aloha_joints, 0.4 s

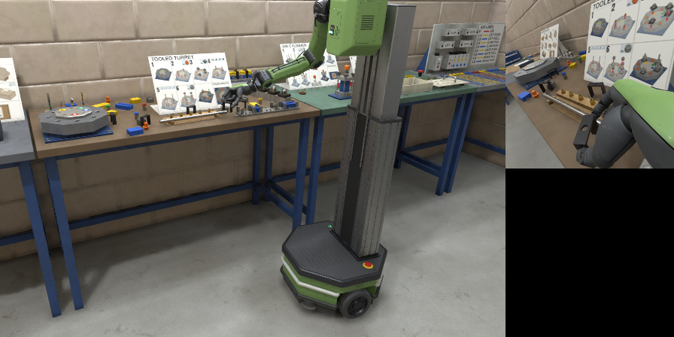R joints -23 42 102 -21 107, 462 -362 938, 62 46 -64, 62 -78 3, 26, tips 13 19 124, 15 75 125, 6 45 63, -11 43 56. Torso joints 838. Base. Camera 1024 1499 1472, -32 -85 -41, -94 34 3
[-0.398, 0.732, 1.780, -0.363, 1.869, 0.27, 0.013, 0.019, 0.124, 0.015, 0.075, 0.125, 0.006, 0.045, 0.063, -0.011, 0.043, 0.056, 0.838, 0.000, 0.000, 0.000]

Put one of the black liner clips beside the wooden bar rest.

[-0.370, 0.688, 1.737, -0.349, 1.839, 0.12, 0.015, 0.046, 0.117, 0.019, 0.047, 0.118, 0.006, 0.045, 0.062, -0.011, 0.044, 0.056, 0.838, 0.000, 0.000, 0.000]
